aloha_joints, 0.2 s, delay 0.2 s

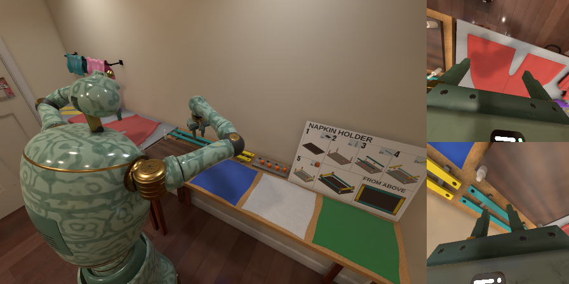R joints 107 34 -78 98 124 -110 46, 579 -123 116, 15 15 -98, -80 59 -4, 36. L joints 125 74 -81 118 164 -143 104, 432 355 190, 0 0 -100, 0 100 0, 110. Torso joints 173. Base. Camera -167 -610 687, 73 39 -57, 47 -88 0
[2.182, 1.288, -1.418, 2.055, 2.859, -2.498, 1.813, 1.00, 1.876, 0.599, -1.362, 1.714, 2.159, -1.926, 0.796, 0.33, 0.173, 0.000, 0.000, 0.000]

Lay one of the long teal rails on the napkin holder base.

[2.182, 1.288, -1.418, 2.055, 2.859, -2.497, 1.812, 1.00, 1.883, 0.456, -1.368, 1.462, 2.256, -2.062, 0.511, 0.33, 0.173, 0.000, 0.000, 0.000]
